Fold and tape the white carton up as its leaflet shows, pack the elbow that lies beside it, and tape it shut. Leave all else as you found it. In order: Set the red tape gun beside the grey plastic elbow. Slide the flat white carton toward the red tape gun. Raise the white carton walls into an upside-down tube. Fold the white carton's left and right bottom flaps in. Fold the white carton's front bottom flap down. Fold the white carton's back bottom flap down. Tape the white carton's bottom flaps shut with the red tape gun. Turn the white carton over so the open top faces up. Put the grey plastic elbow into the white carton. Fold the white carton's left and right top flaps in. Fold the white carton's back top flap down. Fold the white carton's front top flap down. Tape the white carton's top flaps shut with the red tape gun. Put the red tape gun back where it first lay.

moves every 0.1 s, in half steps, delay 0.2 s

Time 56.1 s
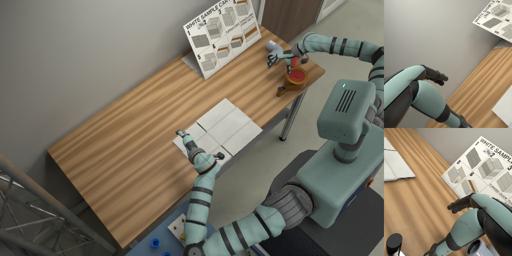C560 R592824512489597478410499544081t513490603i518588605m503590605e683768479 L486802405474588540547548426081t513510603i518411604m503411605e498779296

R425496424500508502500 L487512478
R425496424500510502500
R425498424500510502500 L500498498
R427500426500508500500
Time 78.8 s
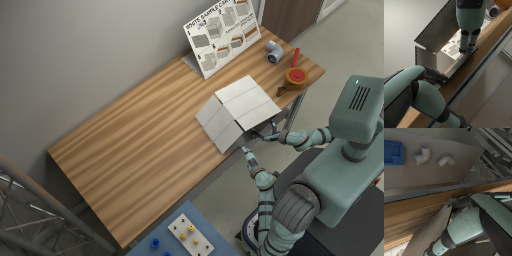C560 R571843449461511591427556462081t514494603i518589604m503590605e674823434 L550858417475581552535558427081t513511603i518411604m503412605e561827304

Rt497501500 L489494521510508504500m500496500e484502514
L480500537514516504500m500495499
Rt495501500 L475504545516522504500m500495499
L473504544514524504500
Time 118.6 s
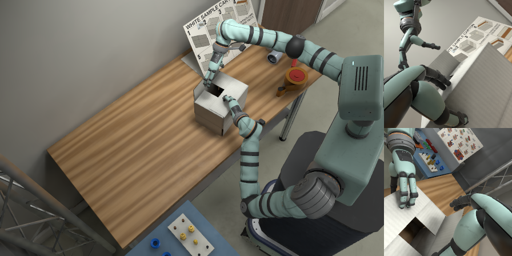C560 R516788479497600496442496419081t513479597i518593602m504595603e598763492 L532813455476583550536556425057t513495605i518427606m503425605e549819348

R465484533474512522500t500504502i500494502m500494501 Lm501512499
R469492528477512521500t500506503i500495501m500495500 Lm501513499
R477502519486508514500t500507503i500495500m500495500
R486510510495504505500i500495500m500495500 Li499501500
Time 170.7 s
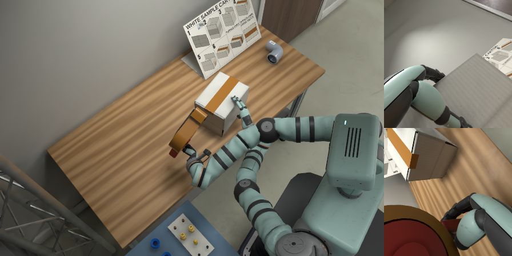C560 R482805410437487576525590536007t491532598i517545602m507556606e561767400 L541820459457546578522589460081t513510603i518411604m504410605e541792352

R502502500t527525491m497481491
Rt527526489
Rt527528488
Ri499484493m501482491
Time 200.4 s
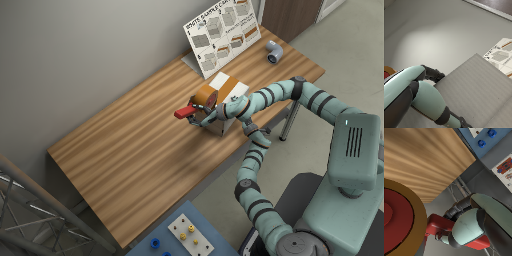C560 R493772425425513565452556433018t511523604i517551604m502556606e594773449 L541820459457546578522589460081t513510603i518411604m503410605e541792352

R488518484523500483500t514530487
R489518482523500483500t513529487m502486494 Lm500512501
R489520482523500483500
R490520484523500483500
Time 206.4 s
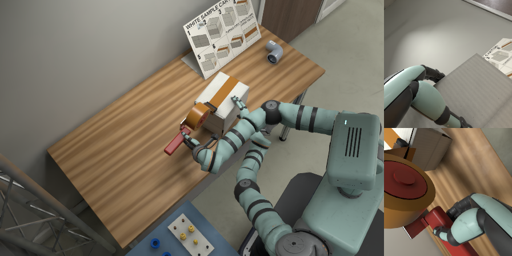C560 R484796411429497570512598517015t518526604i516555605m504552605e566767419 L541820459457546578522589460081t513510603i518411604m503410605e541792352

R490500486
R490504486
R490506488
R492508489
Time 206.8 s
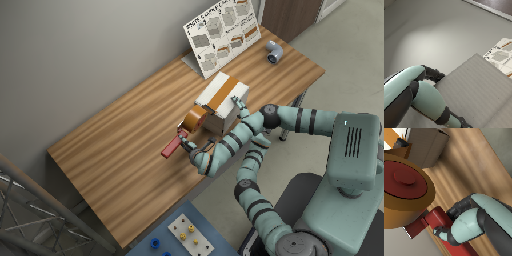C560 R481797408429497571512598517015t518526604i516555605m504552605e565767414 L541820459457546578522589460081t513510603i518411604m503410605e541792352

R495510491 Lm500512501
R499512496
R499512496t487522490i501482493
R500512498
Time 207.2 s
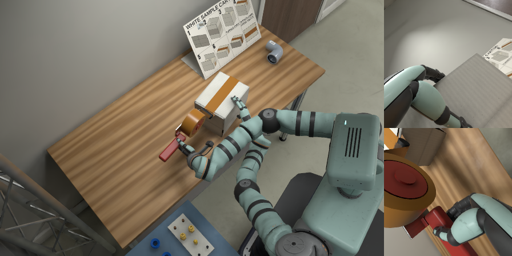C560 R479799406429496571512598517015t518526604i516555605m504552605e563768410 L541820459457546578522589460081t513510603i518411604m503410605e541792352

R502512500
R504514503503500496500
R505508505
R507500507
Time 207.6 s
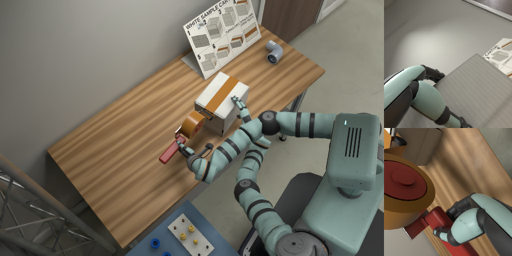C560 R479803406429497571513598517015t518526604i517555605m504552605e563769409 L541820459457546578522589460081t513510603i518411604m503410605e541792352

R507494507
R505490507502500498500
R505490505
R505490505
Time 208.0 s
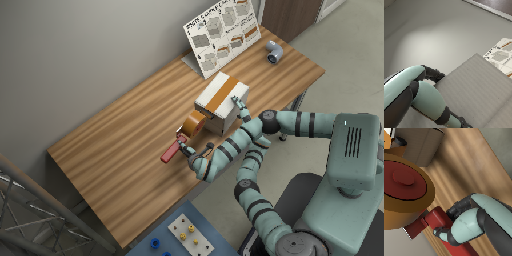C560 R480803407429497570513598518015t518526604i517555605m504552605e564770410 L541820459457546578522589460081t513510603i518411604m503410605e541792352

R505488507
R505484509
R505482509 Lm500513502
R505482507
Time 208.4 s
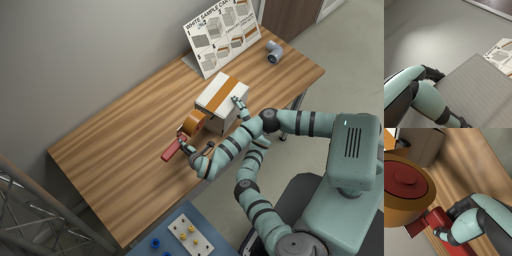C560 R481802407429497570513597518015t518526604i517555605m504552605e564769412 L541820459457546578522589460081t513510603i518411604m504410605e541791352

R505482507
R505482507
Rt488523490i501482494m500492497
hold
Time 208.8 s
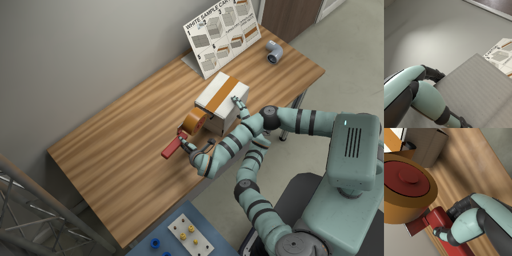C560 R481799408429497570513598518015t518526604i516555605m504551604e565768414 L541820459457546578522589460081t513510603i518411604m504410605e541792352

hold
hold
Lm499513501
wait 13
R501500504
R503506505
R503510505
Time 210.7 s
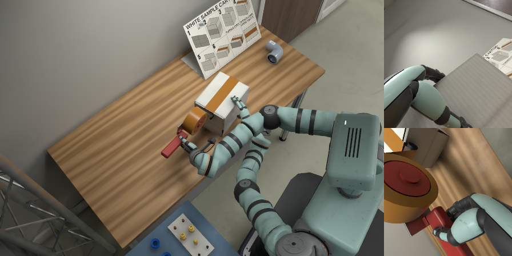C560 R481798409429497570513598517015t518526604i518556605m503551604e565768414 L541820459457546578522589460081t513510603i518411604m503410605e541791352

R503510505
R503510505505500497500
R503510505
R503510505507500497500t487524489m501494497
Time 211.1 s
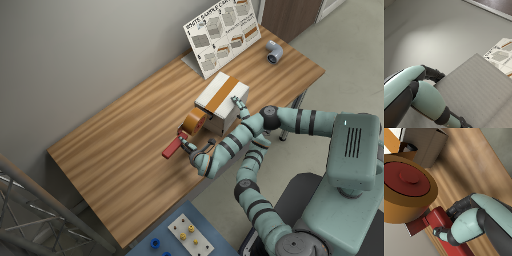C560 R481800409429497570513598517015t518526604i518556605m503551604e565769414 L541820459457546578522589460081t513510603i518411604m503410605e541791352

R503512505
R503512505505502497500
R503512505505502495500
R501512504
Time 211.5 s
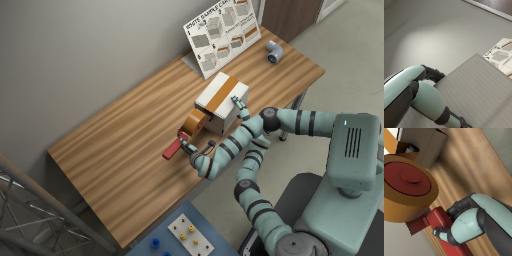C560 R481803409429496570514597520015t518526604i518556605m504551604e565770413 L541820459457546578522589460081t513510603i518411604m503410605e541791352

R501512504505500497500 Lm500512501
R503506505
hold
hold
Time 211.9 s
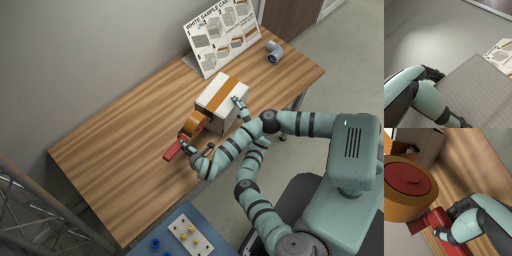C560 R481807409429496570515597521015t518526604i518556605m504551604e565772412 L541820459457546578522589460081t513510603i518411604m503410605e541791352

Rm501495498
hold
hold
hold
Lm499512501
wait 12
Ri500481493m500495499
hold
Li498515503
hold
hold
hold
Li499515503
hold
hold
hold
hold
hold
hold
hold
hold
hold
Li500515503
hold
hold
Lm500513502
hold
hold
Li499515503
hold
hold
hold
hold
hold
Li498515503m499513501
hold
hold
hold
hold
hold
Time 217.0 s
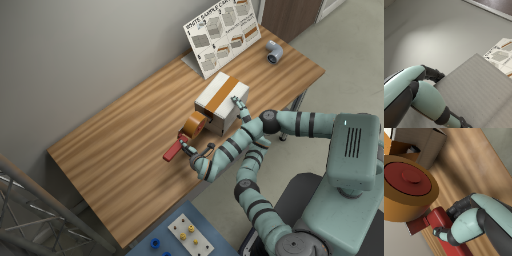C560 R481807409429496570515597521016t518526604i518556605m504551605e565772412 L541820459457546578522589460081t513510603i518411604m503410605e541791352

hold
hold
Li499515503
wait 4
Lm500513501
hold
R502496502500500500500
R502496500493500507500
R500498500484502512500 Li500515503m500512501
R498498498480502513500
R497494493479500515500
R493484491477500519500t490523490m500492497
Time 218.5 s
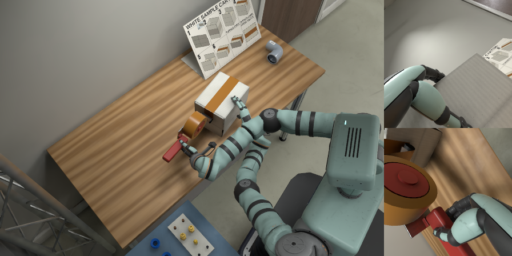C560 R481807409429498571510599513016t517526604i518556606m504552605e566772414 L541820459457546578522589460081t513510603i518411604m503410605e541791352

R492478489473500520500
R490474486473500520500t492522490m500489495
R494464489473500520500 Li499515503
R501432496475500518500
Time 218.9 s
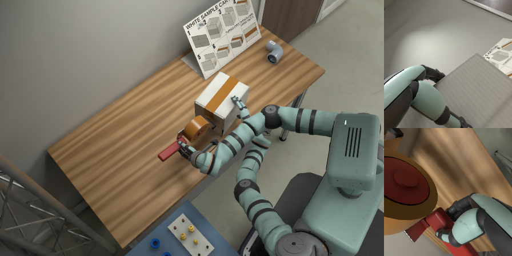C560 R480805407430502571495600493016t513526604i519556606m504554606e567772417 L541820459457546578522589460081t513510603i518411604m504410605e541792352

R505404505477500519500
R507392509477500519500e512460540
R509392509477500517500e512458538
R512400514477500517500e517466537
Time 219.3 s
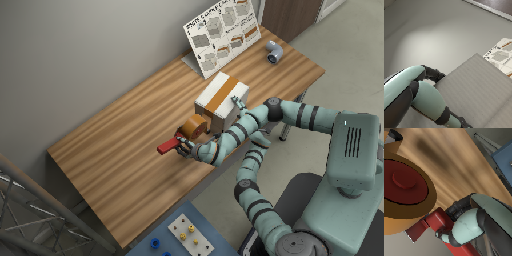C560 R479792406429506570480594473016t513526604i519556606m504554606e569769424 L541820459457546578522589460081t513510603i518411604m504410605e541792352

R515408521477500517500e522474538
R522422530477500519500e530484541
R528436539477500519500e539494547
R533448546477500517500e545500549
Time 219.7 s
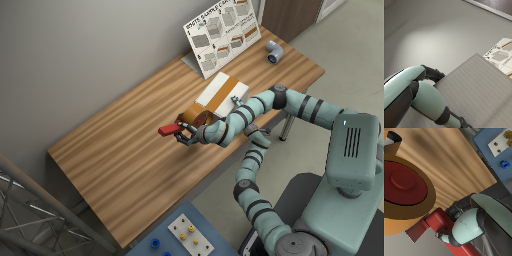C560 R482770409428509568468583455016t513526604i519556606m504554606e573761433 L541820459457546578522589460081t513510603i518411604m504410605e540792352

R537454550477500517500
R536456552475502516500 Lm500513502
R536456552475502518500
R538460553477500519500
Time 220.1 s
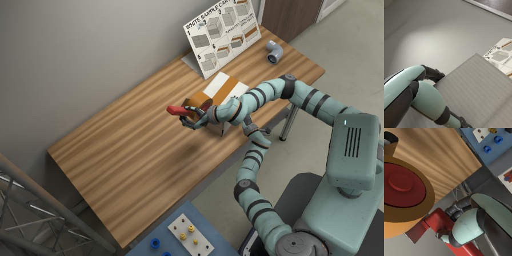C560 R489759418426512566457568440016t512526604i519556605m504554606e583761443 L541820459457546578522589460081t513510603i518411604m503410605e541792352

R542466557479500517500
R545476562479500515500t495522491i498483493
R548484566482500513500
R550490570484500512500
